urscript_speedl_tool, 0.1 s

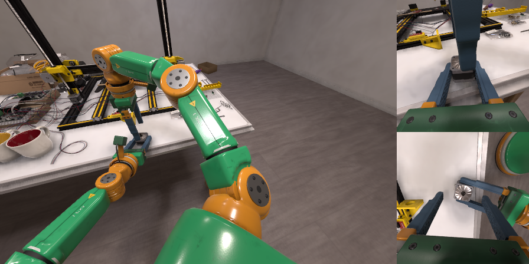R -215 319 356, -1 100 1, 19 2 -98, 80. L -217 374 355, -6 29 95, 100 0 6, 42. Camera 392, 0 69 73, 100 0 0

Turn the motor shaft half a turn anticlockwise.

speedl(in_tool([-0.019, 0.013, 0.071, 0.09, -0.03, 0.00]), a=5) # right
rq_move(129) # right
speedl(in_tool([0.000, 0.000, 0.000, 0.00, 0.00, 0.00]), a=5) # left
rq_move(154) # left
